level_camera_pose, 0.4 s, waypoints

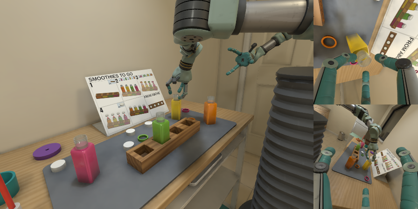R 457 57 893, -77 8 -63, -64 -1 77, 142, tips 0 -82 147, 71 41 147, -71 41 147. L 96 192 761, -21 90 39, -97 -23 -1, 48, tips 0 32 146, 27 -16 147, -28 -16 146. Base. Camera 346, -2 31 95, 100 5 0
R614514473423508437436499577142t500500500i500500500m500500500 L524548440479590539403477499048t500500500i500500500m500500500 B500500500

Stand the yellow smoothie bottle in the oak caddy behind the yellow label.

R614514473423508437436498577142 L524551440479590539403477499024t500487500i493504500m512507500
